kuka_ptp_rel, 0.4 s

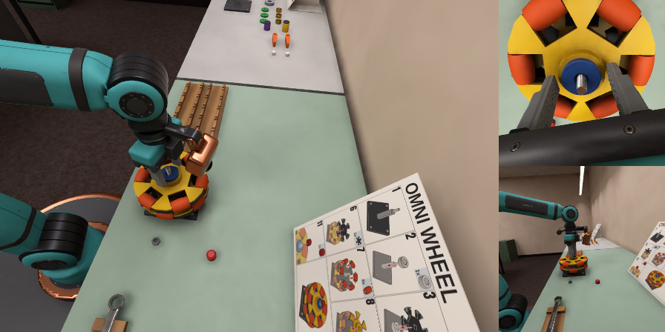R joints -11 -21 124 0 77 31, 425 73 110, 0 0 -100, 34 94 0, 54. Camera 590 -260 581, 3 60 -80, 100 2 5

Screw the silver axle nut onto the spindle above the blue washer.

PTP_REL {A1 1.32, A2 -0.70, A3 -2.88, A4 0.01, A5 3.67, A6 5.89}
